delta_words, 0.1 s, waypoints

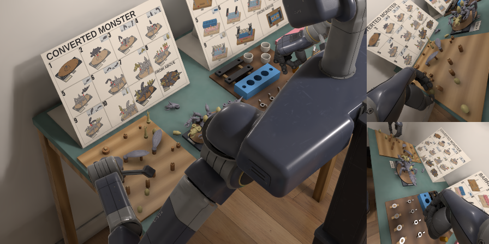R 324 1217 1347, 0 100 0, -99 0 14, 0, tips 21 44 80, 18 47 124, 6 43 74, -10 40 66, -22 39 59. L -161 1310 975, 0 100 1, 9 1 -100, 16, tips 15 -31 124, 24 -62 125, 7 -62 125, -10 -40 66, -22 -39 60. Base. Camera 1345, 1 73 68, 100 -1 0

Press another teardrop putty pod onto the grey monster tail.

R right 0 tipaway 0t500500500i500500500m500500501r500500500l501500500 L down 7 away 1 ccw 1t500500500i501500501m500500500r500501499l501499500 B500500500
